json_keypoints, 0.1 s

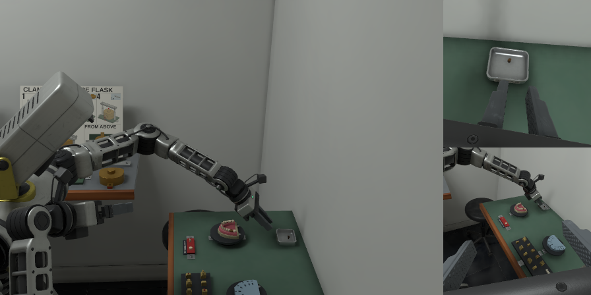R 296 -68 366, 35 85 -39, 90 -20 38, 110. L 648 382 69, 69 3 -73, 4 -100 0, 24. Camera 647 -926 975, -11 89 -44, 99 14 4
{"right": {"points": [253.7, -170.5, 412.2, 237.7, -55.2, 340.9, 354.8, -81.4, 390.8]}, "left": {"points": [565.5, 378.8, 155.8, 648.6, 360.2, 68.5, 647.1, 403.8, 68.7]}}

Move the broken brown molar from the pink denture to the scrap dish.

{"right": {"points": [253.7, -170.4, 412.2, 237.8, -55.1, 340.9, 354.9, -81.4, 390.8]}, "left": {"points": [517.6, 365.9, 170.2, 598.0, 345.6, 80.8, 597.2, 389.2, 80.8]}}
